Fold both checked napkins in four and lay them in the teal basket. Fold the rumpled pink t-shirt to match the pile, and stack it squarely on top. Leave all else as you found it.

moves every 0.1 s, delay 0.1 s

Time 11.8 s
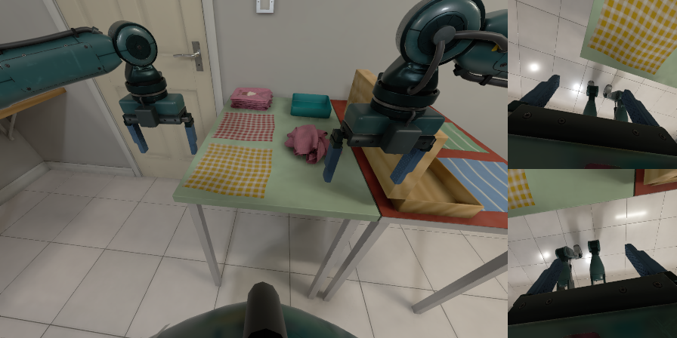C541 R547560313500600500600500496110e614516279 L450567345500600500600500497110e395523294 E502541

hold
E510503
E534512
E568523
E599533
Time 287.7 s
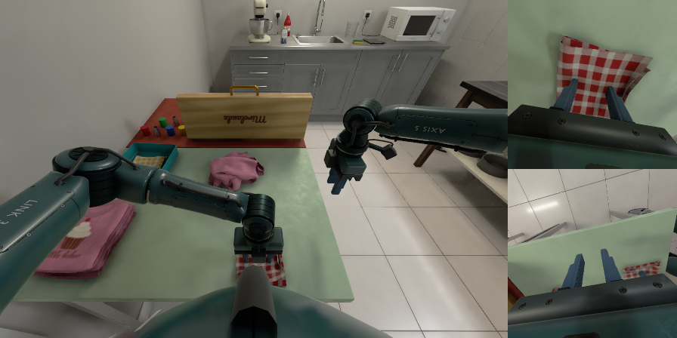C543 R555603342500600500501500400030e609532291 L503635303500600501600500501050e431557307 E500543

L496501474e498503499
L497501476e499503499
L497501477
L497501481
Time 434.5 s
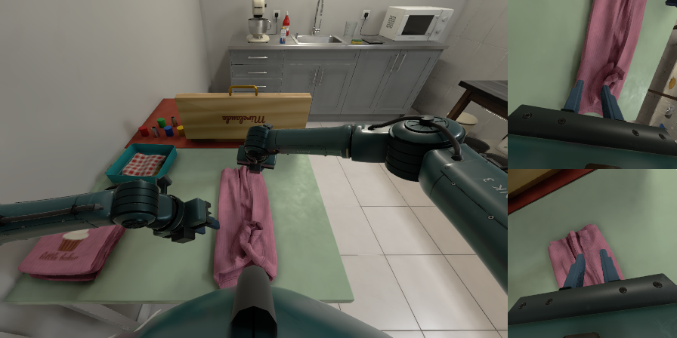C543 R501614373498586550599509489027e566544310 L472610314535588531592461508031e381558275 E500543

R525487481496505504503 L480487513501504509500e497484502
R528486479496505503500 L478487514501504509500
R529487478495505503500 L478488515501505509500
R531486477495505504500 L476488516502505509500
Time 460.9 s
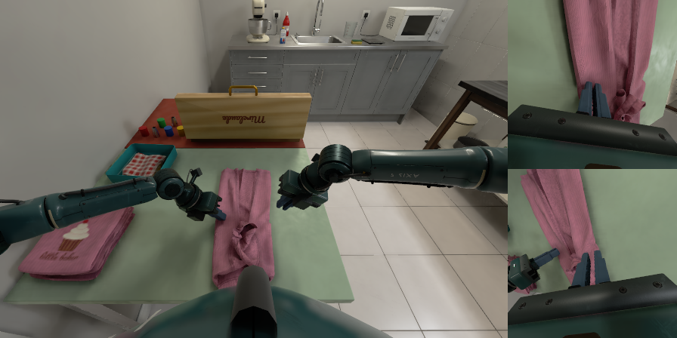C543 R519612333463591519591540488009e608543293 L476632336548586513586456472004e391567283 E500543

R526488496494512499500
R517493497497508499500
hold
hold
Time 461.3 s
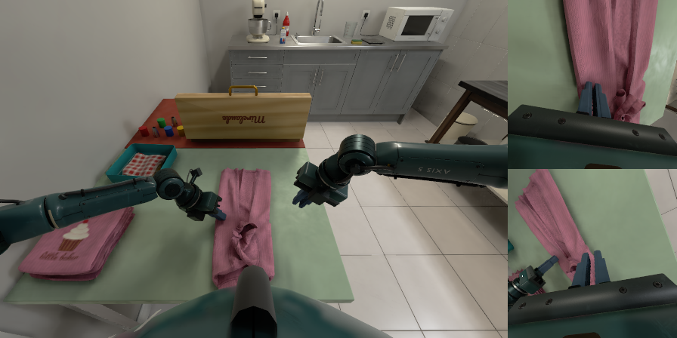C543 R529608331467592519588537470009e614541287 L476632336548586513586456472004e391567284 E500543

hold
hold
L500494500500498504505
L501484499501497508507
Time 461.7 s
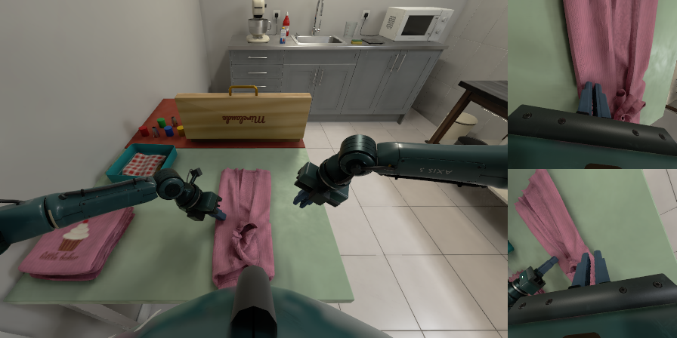C543 R529608331467593519588537470009e614541287 L476632336548587513586457472004e391567283 E500543

L503478499501497509500
L503479498501497509503
L503483498500497508500
L505487497500497508500
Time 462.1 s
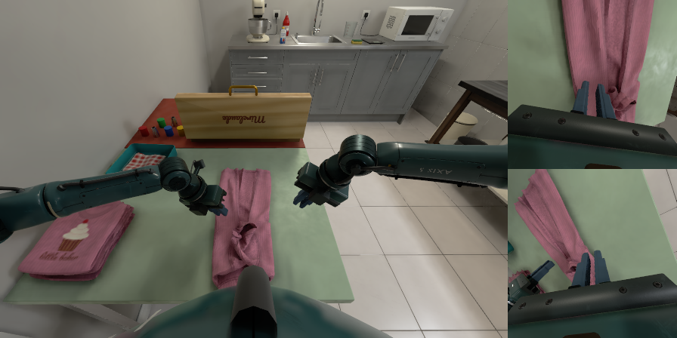C543 R529608331467593519588537470009e614541287 L477624335535592517592469476014e393563287 E500543

L510491495500497509500
L516494492499498509500
L523495489498498508500
L529496486498498508500
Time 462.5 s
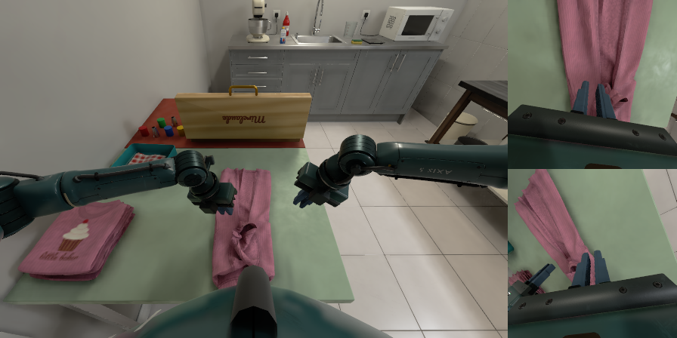C543 R529608331467593519588537470009e614541287 L482620332523596517596480480014e399561292 E500543

L531497485498499508500e536497521
L530497486498499508500
L524498489498498509500
R500500500 L517500492498498508500
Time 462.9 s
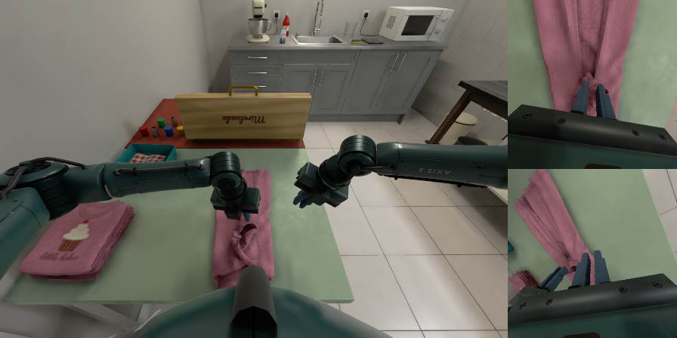C543 R529608331467593519588537470009e614541287 L495619326511598514598492482014e413560301 E500543

L508503496499499505500
L501506499
L497510501
L496514502
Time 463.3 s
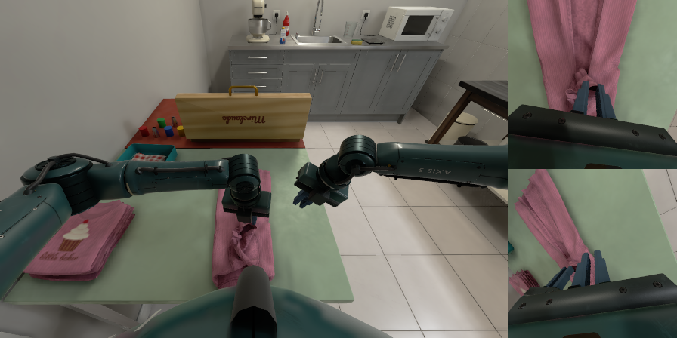C543 R529608331467593519588537470009e614541287 L497621325504599513599498484014e421560304 E500543

L496516502
L495517502
L495517502
L495516502
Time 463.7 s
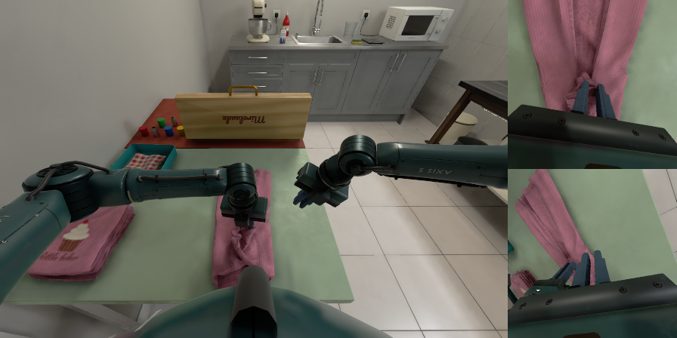C543 R529608331467593519588537470009e614541287 L495628325504599513599498484014e420563302 E500543

L496512502
L498508500
L499504500
L500501500
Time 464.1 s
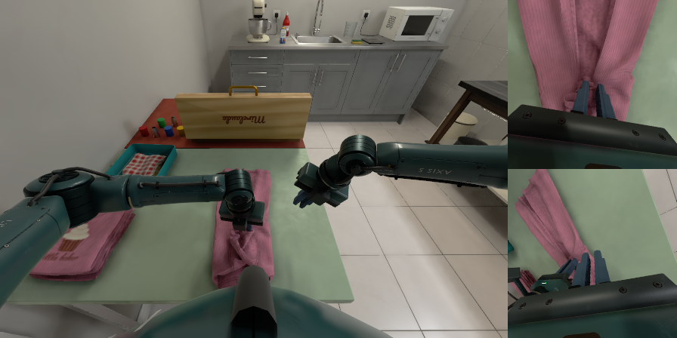C543 R529608331467593519588537470009e614541287 L494632326505599513599498484014e419566301 E500543

L499495500
L499488499
L499481497
L499478496e495487503
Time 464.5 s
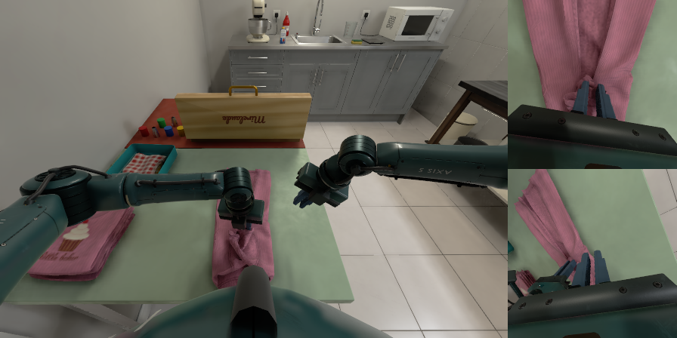C543 R529608331467593519588537470009e614541287 L494629326504599513599498484014e419565301 E500543

L497480495
L496485494
L494492491
L493497488
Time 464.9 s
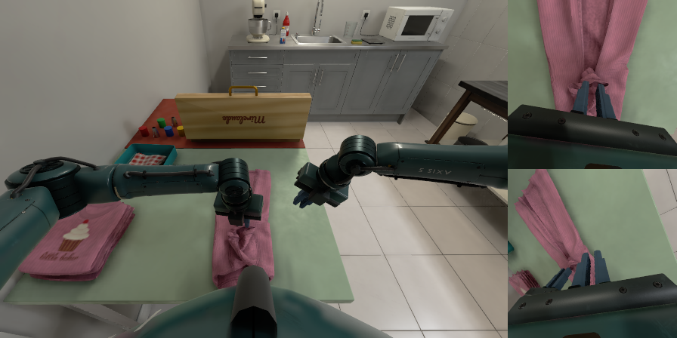C543 R529608331467593519588537470009e614541287 L493621323504599513599498484014e416561302 E500543

L492500487
L493501488
L495504492
L496507497
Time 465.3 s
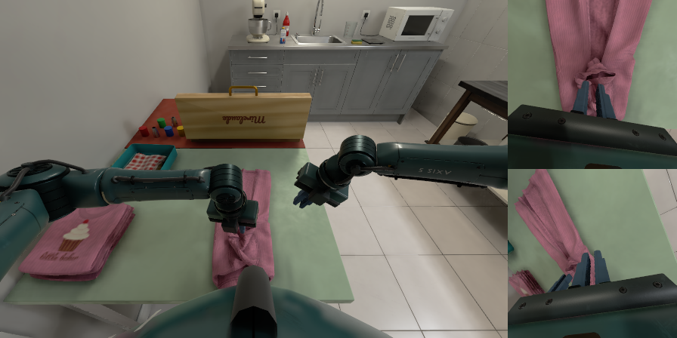C543 R529608331467593519588537470009e614541287 L490621318505599513599498484014e413561301 E500543

L498512499
L499516500
L499518499
L499517499
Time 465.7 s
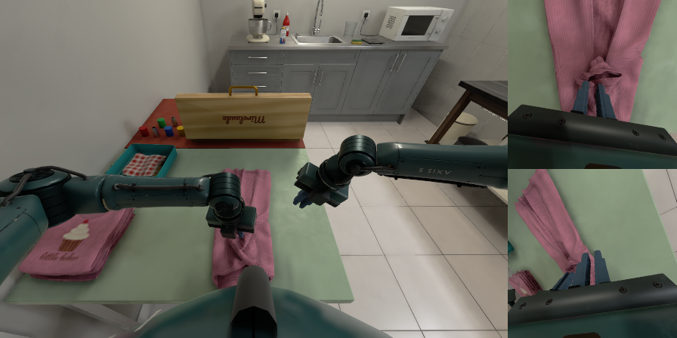C543 R529608331467593519588537470009e614541287 L489627318504599513599498484014e412563299 E500543

L499514499
L500510500
hold
hold
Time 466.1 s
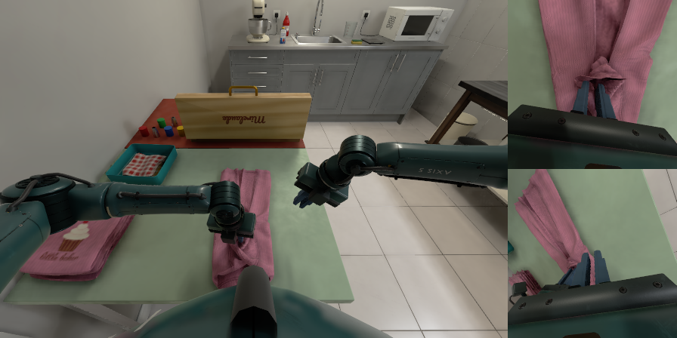C543 R529608331467593519588537470009e614541287 L488632318504599513599498484014e412566298 E500543

L500495499
L501489498
L502483497
L502479496e500488505
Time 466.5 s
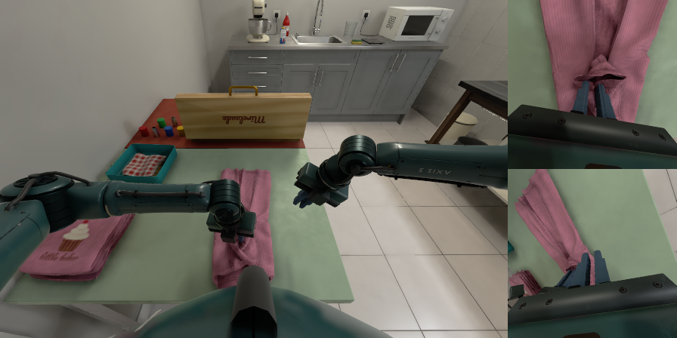C543 R529608331467593519588537470009e614541287 L489629317504599513599498484014e412565298 E500543

L503480494
L504485492
L507492486
L508497481
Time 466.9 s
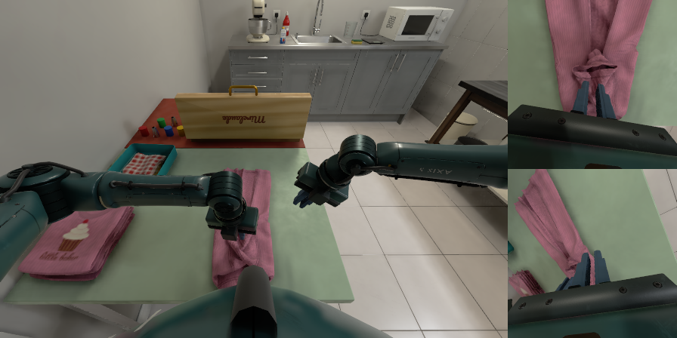C543 R529608331467593519588537470009e614541287 L490621314504599513599498484014e412561300 E500543

L508500479
L507501481
L505504488
L502507495
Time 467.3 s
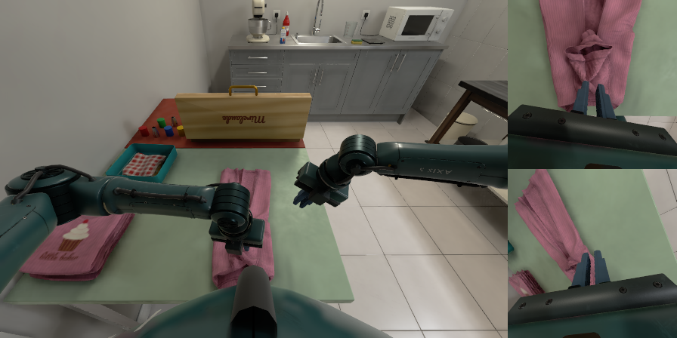C543 R529608331467593519588537470009e614541287 L493621306504599513599498484014e415563301 E500543

L500512499
L500516499
L500517499
L500516499
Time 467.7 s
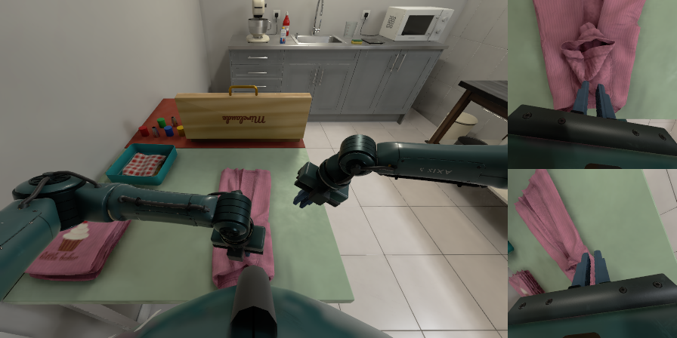C543 R529608331467593519588537470009e614540287 L494627305504599513599498484014e416566300 E500543

L500514500
L500510500
hold
hold
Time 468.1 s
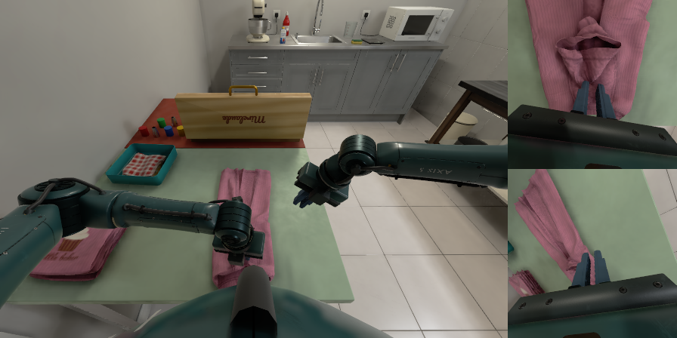C543 R529608331467593519588537470009e614541287 L493632305504599513599498484014e416569299 E500543

L500496500
L499491500
L498484500e497489504
L497479500
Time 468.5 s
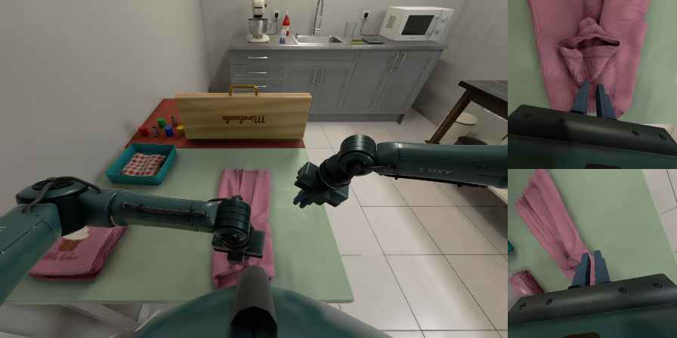C543 R529608331467593519588537470009e614541287 L493629305504599513599498484014e416568299 E500543

L497477500
L497480500
L498488500
hold
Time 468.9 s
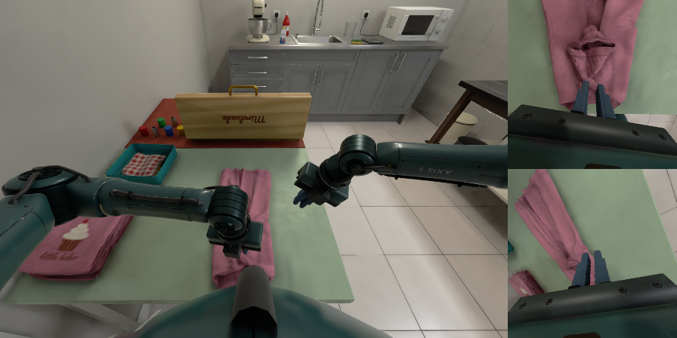C543 R529608331467593519588537470009e614540287 L492621305505599513599498484014e414563300 E500543

hold
hold
L497494500501507499503
L494488501502513498505
L490485501502516498500
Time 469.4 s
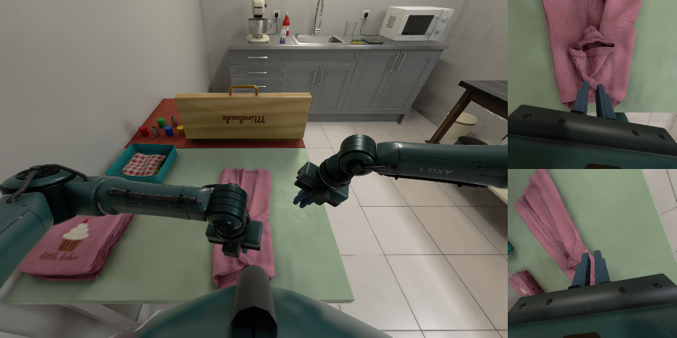C543 R529608331467593519588537470009e613540287 L491619305505599513598497480015e413562300 E500543

L488486501502516498503
L485487502502516499500
L483488502502515499503
L480488503502515498500
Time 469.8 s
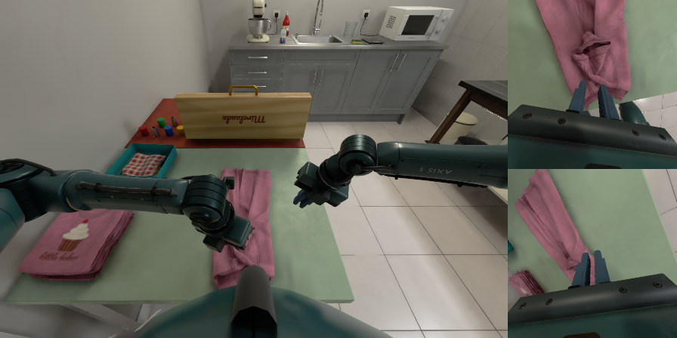C543 R529608331467593519588537470009e614540287 L487613305511598515591496458022e405557298 E500543

L478489503502516498500
L475489503502516498500
L474490503502516499505e469486477
L472491504502516499500e471484475
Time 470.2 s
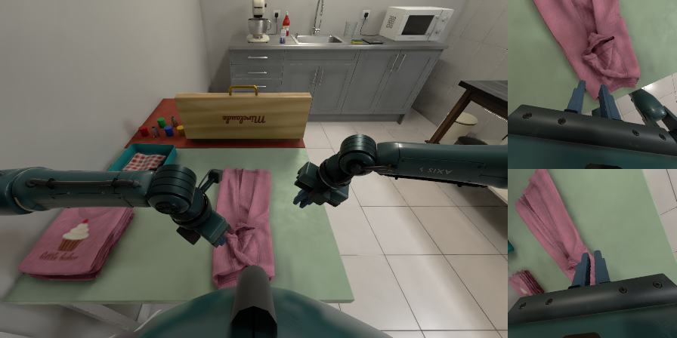C543 R529608331467593519588537470009e614540287 L477609306518597514578495438025e393552290 E500543

L473492504502515499500
L482495502501509499500
hold
hold
